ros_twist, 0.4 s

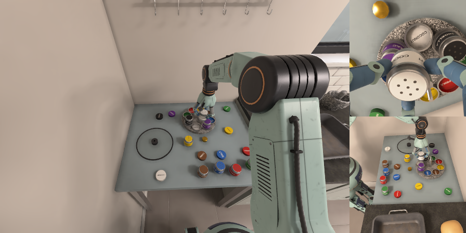R 568 25 145, 1 -2 -100, 87 49 0, 43, tips 0 -29 145, 26 15 145, -25 15 145. Base. Camera 49 208 692, 68 -2 -74, -3 -100 0

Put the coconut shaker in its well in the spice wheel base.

twist: {linear: {x: -0.008, y: 0.057, z: -0.047}, angular: {x: 0.00, y: 0.00, z: 0.00}}
gripper: {position: 0.028}
thumb: {thumb_x: 0.000, thumb_y: 0.000, thumb_z: 0.000}
index: {index_x: 0.000, index_y: 0.000, index_z: 0.000}
middle: {middle_x: 0.000, middle_y: 0.000, middle_z: 0.000}
cmd_vel: {linear: {x: 0.000, y: 0.000}, angular: {z: 0.000}}
